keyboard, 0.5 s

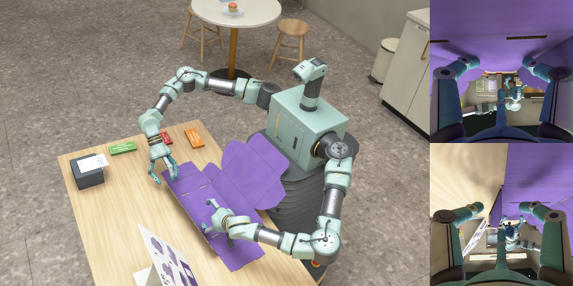R -139 1268 1190, 37 71 -60, 92 -36 15, 70, tips 0 -43 146, 37 22 146, -37 22 145. L 41 1292 1022, -38 61 69, -62 39 -68, 82, tips 0 49 146, 43 -25 146, -42 -24 146. Base. Camera 2127, 3 67 74, 100 -4 0

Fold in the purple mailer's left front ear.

R> d7 s9 L> s1 z2 thumb 0 -1 0 index -1 2 1
